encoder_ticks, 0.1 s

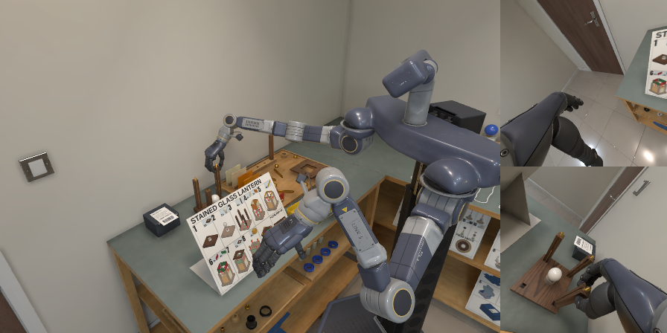R joints 60 81 -63 29 93 -73 -58, 574 -574 199, 0 0 -100, 94 35 0, 16, tips 15 32 124, 23 62 125, 6 62 125, -10 43 56, -22 42 51. L joints 28 70 -31 98 36 -116 25, 536 209 362, 0 0 -100, -100 0 0, 96, tips 15 12 123, 21 -106 124, 4 -106 125, -13 -107 122, -28 -104 102. Torso joints 573. Base. Camera 733 759 963, -20 -84 -49, -96 26 -4
2732,2965,1332,2382,3105,1214,1387,16,15,32,124,23,62,125,6,62,125,-10,43,56,-22,42,51,2361,2841,1692,3159,2459,729,2331,96,15,12,123,21,-106,124,4,-106,125,-13,-107,122,-28,-104,102,573,0,0,2048

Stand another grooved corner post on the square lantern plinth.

2726,2968,1333,2367,3106,1209,1373,1,16,43,120,22,56,124,6,57,122,-10,43,56,-22,41,51,2361,2841,1693,3159,2459,728,2331,96,15,12,123,21,-106,124,4,-106,125,-13,-107,122,-28,-104,102,573,0,0,2048
